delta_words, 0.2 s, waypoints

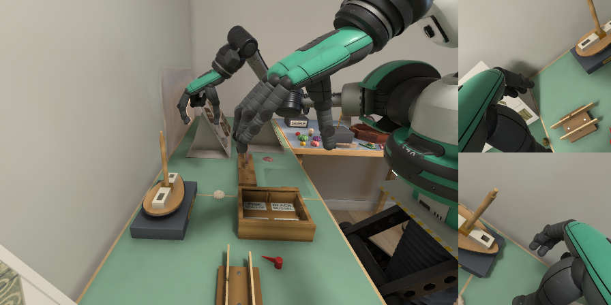R -75 165 589, 0 100 10, -100 -1 5, 66, tips 15 4 125, 24 86 125, 6 85 125, -10 40 66, -22 39 59. L 80 103 275, 0 100 0, 100 0 -3, 96, tips 15 12 123, 21 -106 124, 4 -106 125, -13 -107 122, -28 -104 102. Camera 406, 1 41 91, 100 -3 0

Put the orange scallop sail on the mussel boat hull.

R right 32 down 11 away 45 tipaway 4 ccw 1 close 15t500507499i500488500m500488500r500500500l500500500 L near 1 tipaway 0
